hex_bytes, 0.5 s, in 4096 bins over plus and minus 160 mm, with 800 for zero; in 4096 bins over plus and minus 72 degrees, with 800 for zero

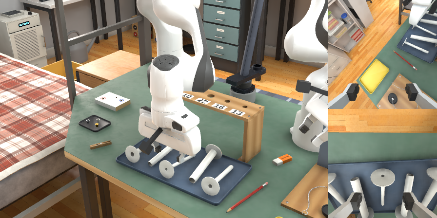R -9 686 1016, 0 100 0, -76 0 64, 70. L 318 521 835, -68 71 -16, 1 23 97, 80. Camera 1467, -2 47 88, 100 3 0

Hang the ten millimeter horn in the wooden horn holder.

8B180C9FB8008008002007FF8007FF800800800000
